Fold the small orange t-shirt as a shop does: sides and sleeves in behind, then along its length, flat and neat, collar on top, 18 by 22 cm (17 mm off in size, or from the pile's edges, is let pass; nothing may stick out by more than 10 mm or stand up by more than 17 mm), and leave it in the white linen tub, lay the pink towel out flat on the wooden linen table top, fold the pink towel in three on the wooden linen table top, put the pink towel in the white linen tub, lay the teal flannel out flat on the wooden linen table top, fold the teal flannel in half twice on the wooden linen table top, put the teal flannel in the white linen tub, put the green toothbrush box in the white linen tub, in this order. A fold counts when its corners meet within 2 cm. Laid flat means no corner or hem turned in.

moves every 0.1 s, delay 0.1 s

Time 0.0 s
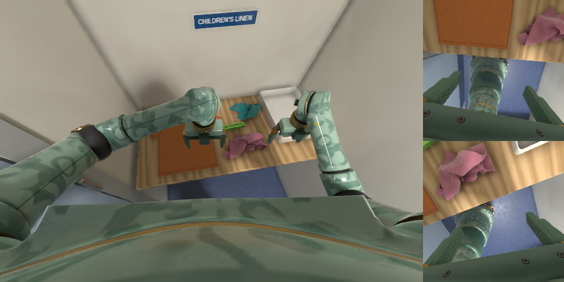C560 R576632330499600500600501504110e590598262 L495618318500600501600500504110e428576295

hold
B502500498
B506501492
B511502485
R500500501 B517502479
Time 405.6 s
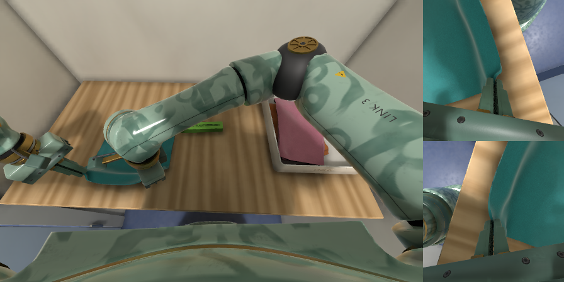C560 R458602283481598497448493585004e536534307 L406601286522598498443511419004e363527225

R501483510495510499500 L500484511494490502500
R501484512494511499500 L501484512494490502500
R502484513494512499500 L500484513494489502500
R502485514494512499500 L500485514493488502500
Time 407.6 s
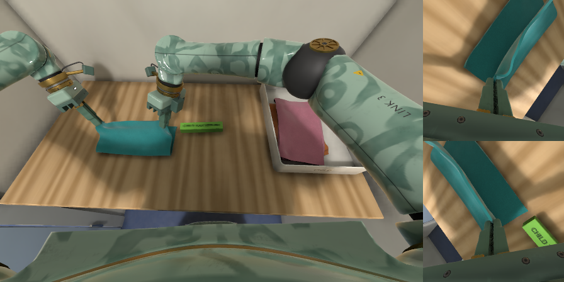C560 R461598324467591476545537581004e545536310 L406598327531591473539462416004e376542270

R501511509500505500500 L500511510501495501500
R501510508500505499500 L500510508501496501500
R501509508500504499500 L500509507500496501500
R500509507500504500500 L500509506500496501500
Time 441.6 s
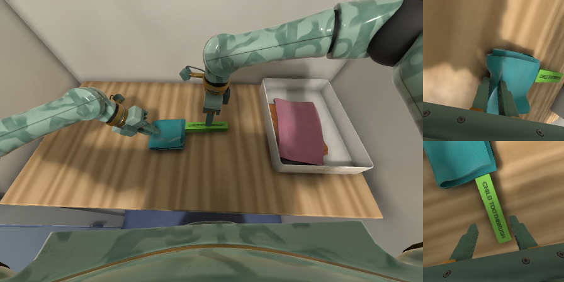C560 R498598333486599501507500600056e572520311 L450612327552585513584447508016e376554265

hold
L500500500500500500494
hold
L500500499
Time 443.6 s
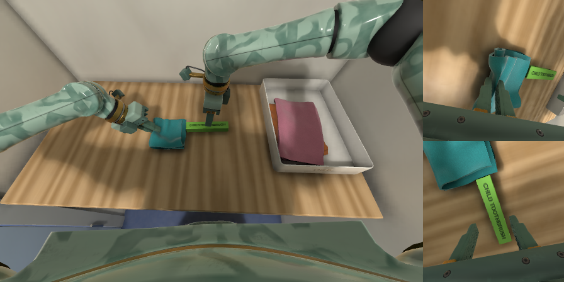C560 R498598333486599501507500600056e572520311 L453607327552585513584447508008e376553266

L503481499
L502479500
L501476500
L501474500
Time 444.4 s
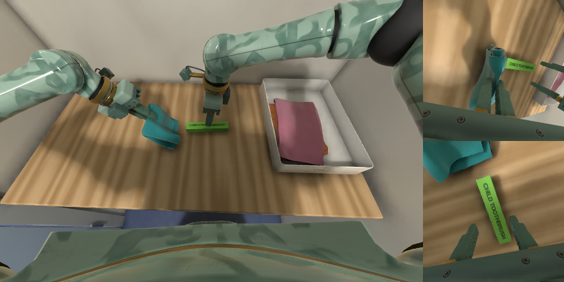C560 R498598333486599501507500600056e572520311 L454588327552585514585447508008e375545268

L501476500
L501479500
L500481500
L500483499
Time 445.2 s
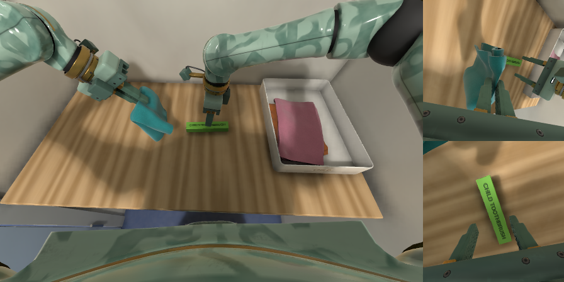C560 R498598333486599501507500600056e572520311 L454572327552585513585447508008e375539270

hold
hold
hold
hold
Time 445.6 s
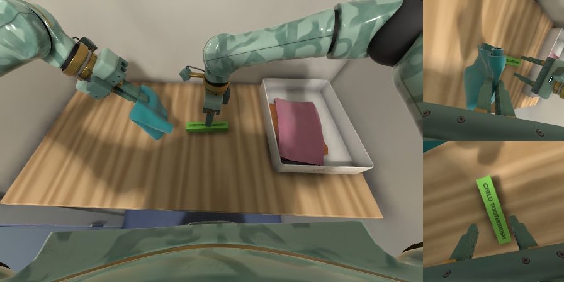C560 R498598333486599501507500600056e572520311 L454571327552585513584447508008e375538270

hold
hold
hold
hold
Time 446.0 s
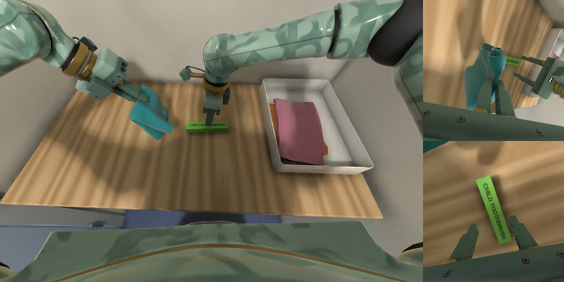C560 R498598333486599501507500600056e572520311 L454571327552585513584447508008e375538270

hold
hold
hold
hold
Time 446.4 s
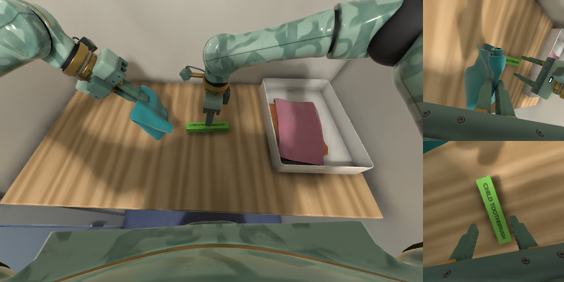C560 R498598333486599501507500600056e572520311 L454571327552585513584447508008e375538270

hold
hold
hold
hold
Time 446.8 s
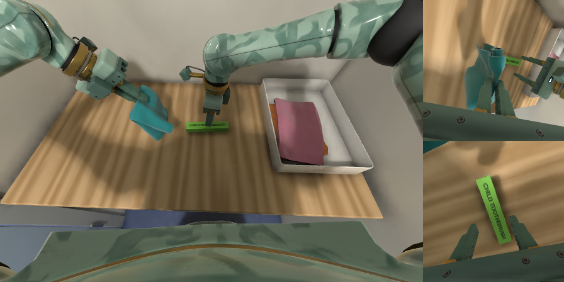C560 R498598333486599501507500600056e572520311 L454571327552585513584447508008e375538270

hold
R499502500500499501500
R498504501500498501500
R498506502500498502500
R497508501500497502500
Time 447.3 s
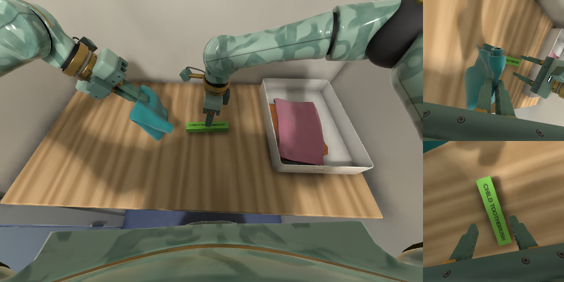C560 R498599333486599501506500600056e572521311 L454571327552585513584447508008e375538270

R497510502500497502500
R496510502500497503496
R497512501500496503500
R498513501501496503500
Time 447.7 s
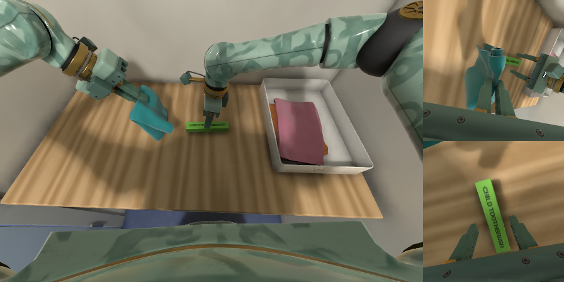C560 R497603334482598500501500600052e572526311 L454571327552585513584447508008e375538270

R498513500501497502500
R499512500e497506501
R499511500
R500510500
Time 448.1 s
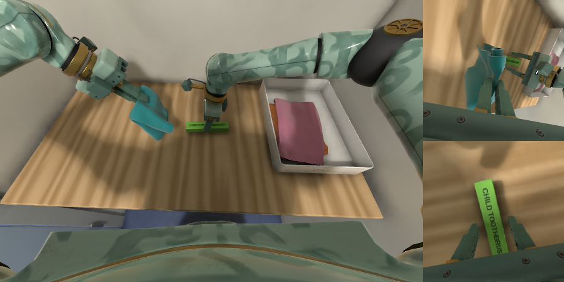C560 R496608334479598500497500600052e572530311 L454571327552585513584447508008e375538270

R500509499
R500508499
R500506500
R500504500
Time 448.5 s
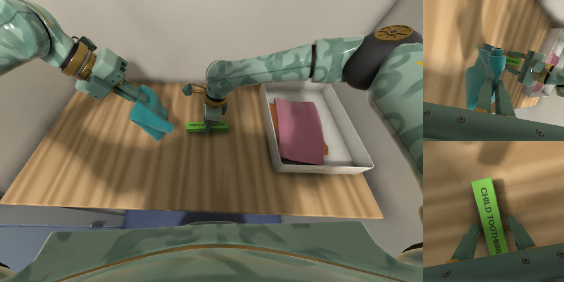C560 R495612334479598500497500600052e571533311 L454571327552585513584447508008e375538270

hold
hold
hold
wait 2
R501500500500500500496
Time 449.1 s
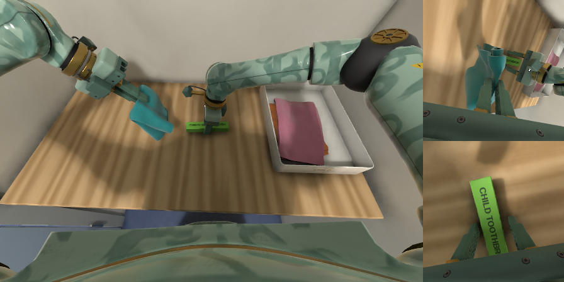C560 R495614334479598500497500600052e571533311 L454571327552585513584447508008e375538270

hold
R500500499500500500496
hold
R500499499500500500496
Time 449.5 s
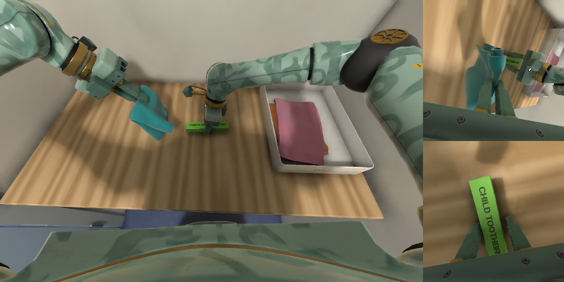C560 R496614334479598500497500600044e571534311 L454571327552585513584447508008e375538270

hold
R500499500500500500496
hold
R500500499500500500496
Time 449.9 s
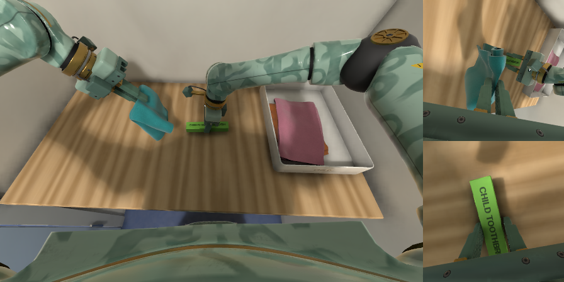C560 R496614334479598500497500600036e571533311 L454571327552585513584447508008e375538270

hold
R500500499500500500496
hold
R500499500500500500496
hold
R500500500500500500505
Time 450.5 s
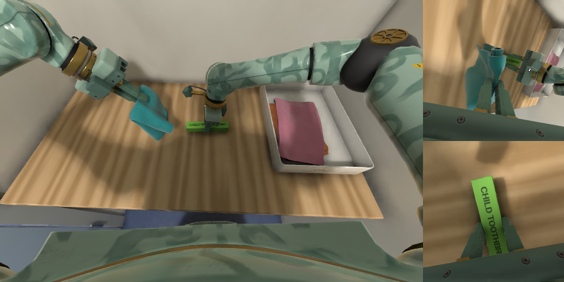C560 R495614334479598499497500600031e571533311 L454571327552585513584447508008e375538270

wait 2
R500496499
R500492499
R500488498
R501487497
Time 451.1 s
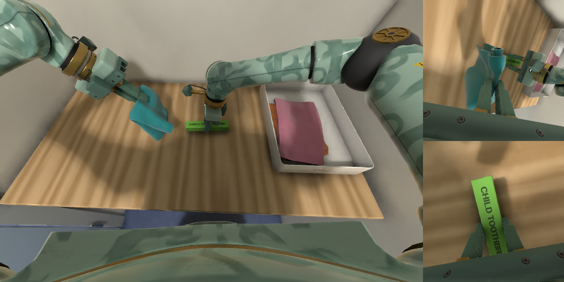C560 R495612334479598499497500600031e571533311 L454571327552585513584447508008e375538270

R500485495
R499484493
R500482491
R500482488
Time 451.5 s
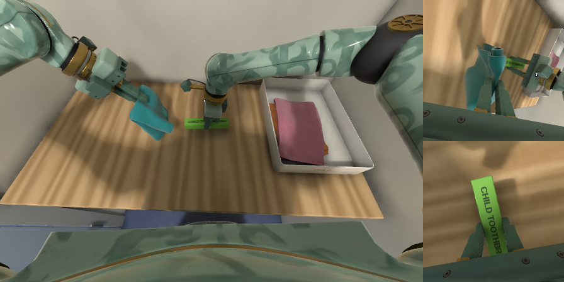C560 R495606332479598500497500600031e572528311 L454571327552585513584447508008e375538270

R500481483500501500500
R500481478
R500482473
R500484469499501500500e503480497
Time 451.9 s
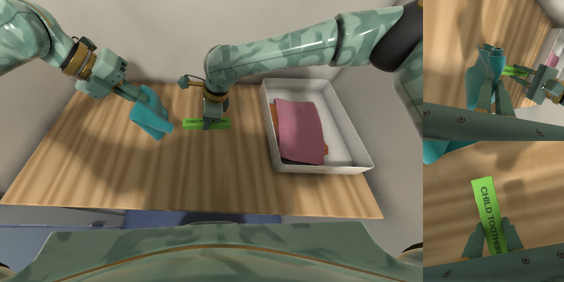C560 R496598325479598500498499600031e575522310 L454571327552584513584447508008e375538270

R500486468
R500488469
R500490472
R500492475
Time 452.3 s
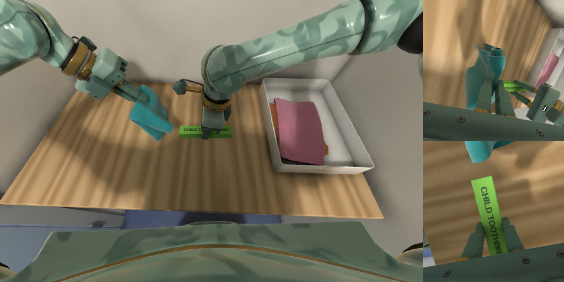C560 R496592312479598500499500600031e576514309 L454571327552584513584447508008e375538270

R500493478500501500500
R500495481
R501497489
hold
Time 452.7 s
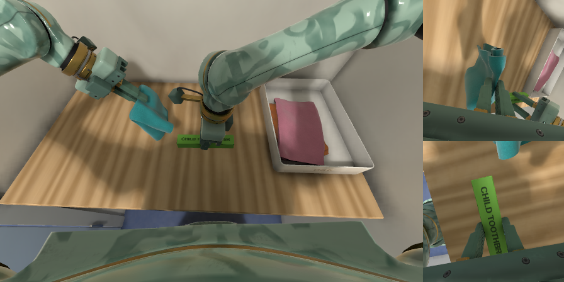C560 R496589303479598501500499600031e575510308 L454571327552585513584447508008e375538270

R500500499
hold
hold
B499502494
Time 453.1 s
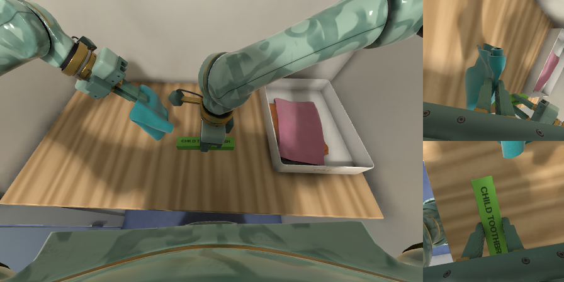C560 R496589302479598500500500600031e575510308 L454571327552585513584447508008e375538270

B498504483
B498507471
B497511459
B496513448
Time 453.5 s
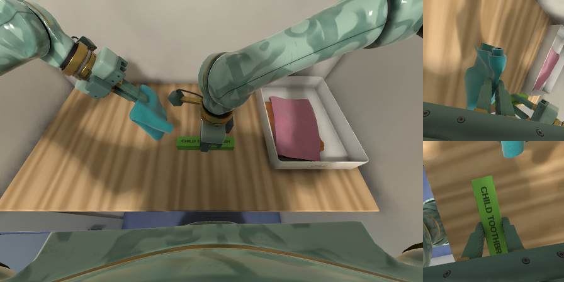C560 R496589302479598500500500600031e575510308 L454571327552584513584447508008e375538270

B495515440
B494518433
B494519427
B495520423
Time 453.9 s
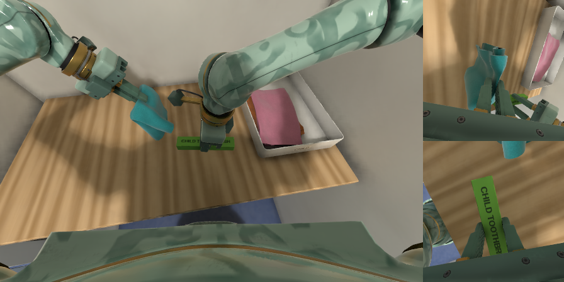C560 R496589302479598500500500600031e575510308 L454571327552585513584447508008e375538270

B494520422
B494520423
B495519427
B495517432
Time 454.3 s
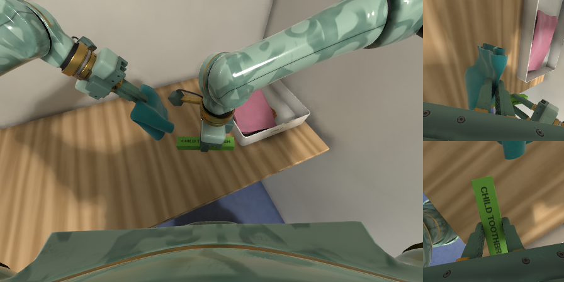C560 R496589302479598500500500600031e575510308 L454571327552584513584447508008e375538270

B495515439
B495514447
B496511457
B498508469
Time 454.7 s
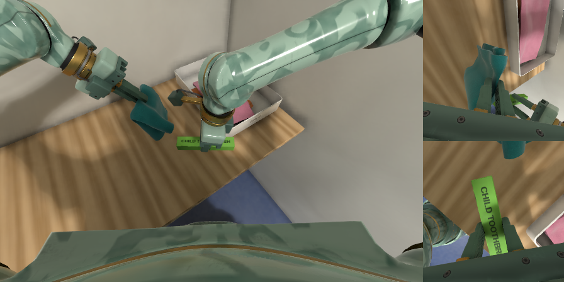C560 R496589302479598500500500600031e575510308 L454571327552585513584447508008e375538270

B499505482
hold
hold
B500500500
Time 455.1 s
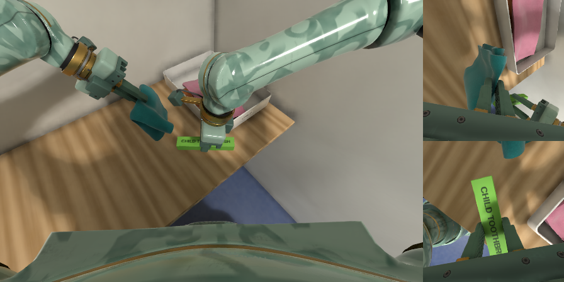C560 R496589302479598500500500600031e575510308 L454571327552584513584447508008e375538269

hold
hold
hold
hold
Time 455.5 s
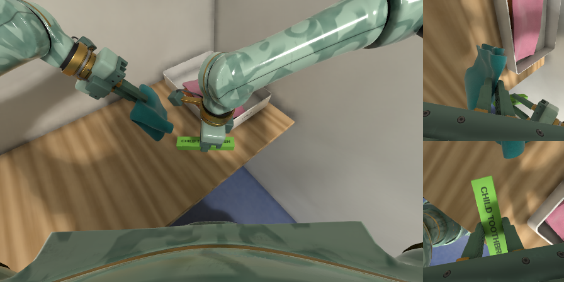C560 R496589302479598500500500600031e575510308 L454571327552584513584447508008e375538269

hold
hold
hold
hold
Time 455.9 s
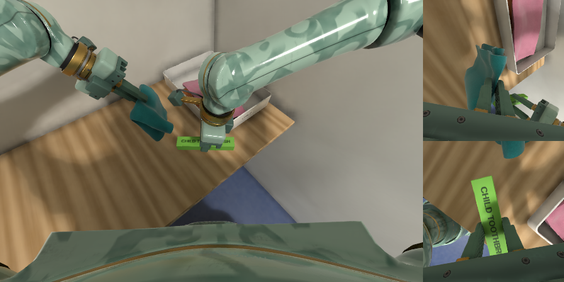C560 R496589302479598500500500600031e575510308 L454571327552584513584447508008e375538270

hold
hold
L505499505500499500500
L509498511500497500500
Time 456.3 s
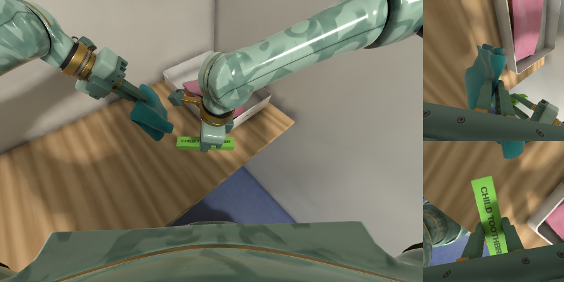C560 R496589302479598500500500600031e575510308 L454571327552584513584447508008e375538270

L512497515501497499500
L514497517501496499500
L516497519501495499500
L517497521501494499500
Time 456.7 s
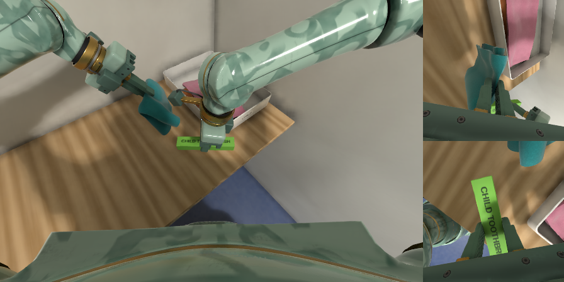C560 R496589302479598500500500600031e575510308 L459570333552584516583446512008e379539275

L520497524501494498500
L522497527501493498500
L525497529501491498500
L527498530502490498500
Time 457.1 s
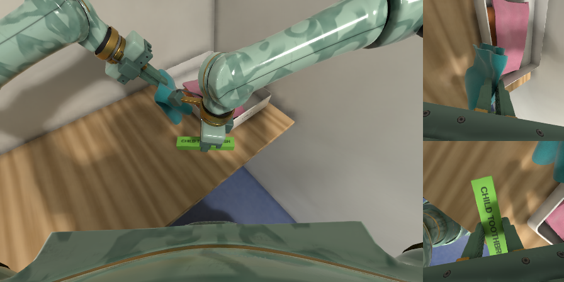C560 R496589302480598500500500600031e575510308 L467569343552583521581444519008e387539284

L529498530502490498500
L531498529501490497500
L532499528501491497500
L532500527502493498500
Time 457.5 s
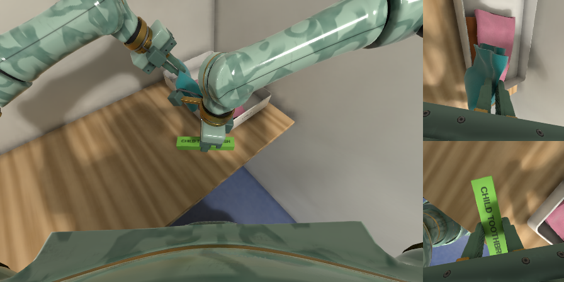C560 R496589302480598500500500600031e575510308 L480568357551581529576442529008e399539294

L530501525502494498500
L529502524502494498500
L526502522502494498500
L524503519501494498500
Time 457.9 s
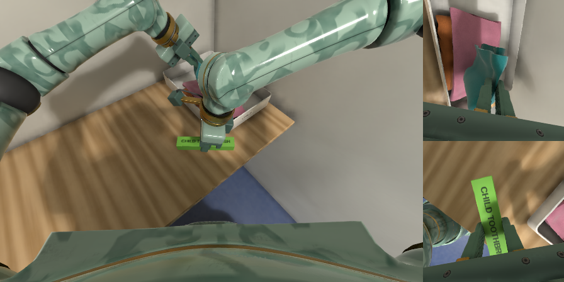C560 R496589302480598500500500600031e575510308 L493569368550579535571439535008e413540301

L521503517501495498500
L518502515502496498500
L515502512501497498500
L513502510501497498500
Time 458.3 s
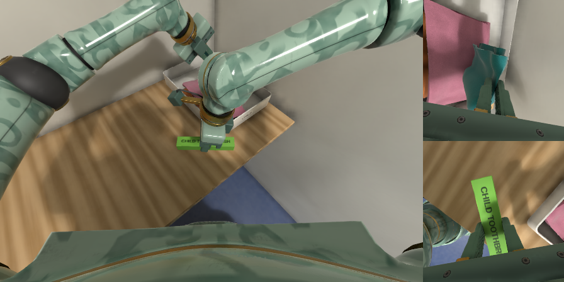C560 R496589302479598500500500600031e575510308 L502571376550577539568437539008e423540304

L511502510501497499500
L510502508501497499500
L506501504
hold
